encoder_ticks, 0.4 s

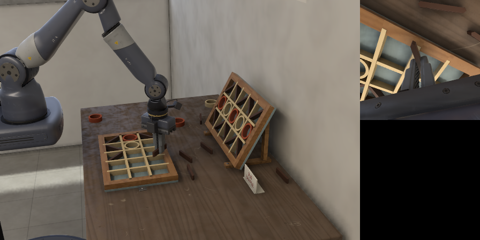R joints 19 56 88 0 36 -63, 495 -146 57, 0 0 -100, 69 -72 0, 7. Torso joints 587. Base. Camera 283 -1470 755, 19 89 -41, 98 -22 -2
2260,2686,3050,2050,2455,1334,7,587,0,0,2048

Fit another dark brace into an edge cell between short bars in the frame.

2297,2687,3070,2046,2435,1293,0,587,0,0,2048
